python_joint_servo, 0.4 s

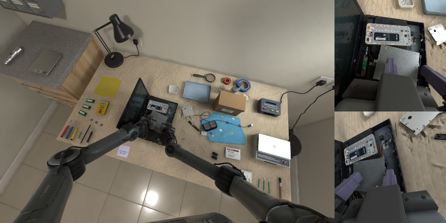R joints 11 4 -59 64 32 -47 64, 472 -39 49, 59 -8 -80, -44 -86 -24, 0. L joints 42 21 -95 65 -4 -24 73, 530 52 58, 53 -32 -78, -52 -86 0, 0. Torso joints 619. Base. Camera 216 -7 966, 36 -5 -93, -13 -99 0
right.servo_j([0.198, 0.075, -1.026, 1.124, 0.562, -0.818, 1.110])
right.gripper.move(0.000)
left.servo_j([0.725, 0.374, -1.653, 1.126, -0.076, -0.414, 1.268])
left.gripper.move(0.000)
torso.move(0.619)
base.move(0.000, 0.000, 0.000)

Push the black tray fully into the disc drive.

right.servo_j([0.210, 0.053, -1.023, 1.096, 0.556, -0.812, 1.113])
left.servo_j([0.722, 0.367, -1.656, 1.110, -0.077, -0.407, 1.267])
